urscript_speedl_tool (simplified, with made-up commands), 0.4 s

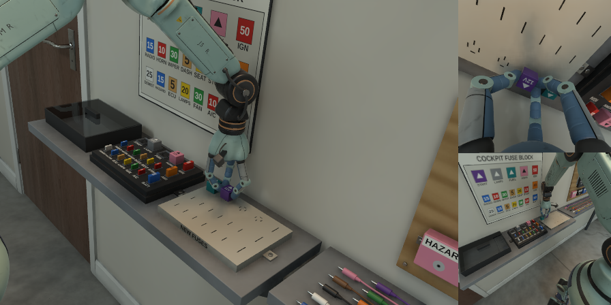R 44 508 844, 0 100 0, -70 0 71, 15, tips 0 -32 145, 5 5 144, -5 5 145. Base. Camera 552, 5 44 90, 99 -11 0

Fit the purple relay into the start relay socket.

speedl(in_tool([-0.001, 0.005, -0.088, 0.00, 0.00, 0.00]), a=5)
rq_move(197)
set_thumb([0.000, 0.000, 0.000])
set_index([0.000, 0.000, 0.000])
set_middle([0.000, 0.000, 0.000])
set_base([0.000, 0.000, 0.000])
